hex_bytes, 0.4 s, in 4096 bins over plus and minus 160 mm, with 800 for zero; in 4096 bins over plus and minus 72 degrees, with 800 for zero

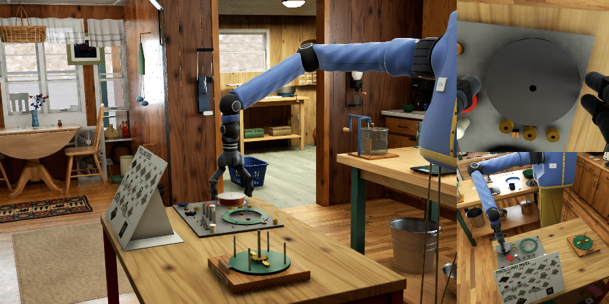R -2 506 2003, 0 100 -1, 93 0 36, 126, tips 0 -75 176, 15 73 178, -15 74 178. Base. Camera 1396, 0 17 99, 100 3 0

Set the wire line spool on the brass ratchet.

8058018A58008008002CE800800800800800800800800800800800800
